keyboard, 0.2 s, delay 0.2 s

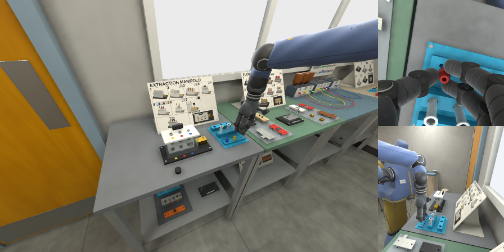R 292 410 557, -1 100 0, -85 -1 -53, 4, tips 0 -14 176, 15 13 178, -15 12 178. Base. Head -1 34. Camera 1376, 0 57 82, 100 0 0

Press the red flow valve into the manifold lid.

> a41 r25 s10 x4
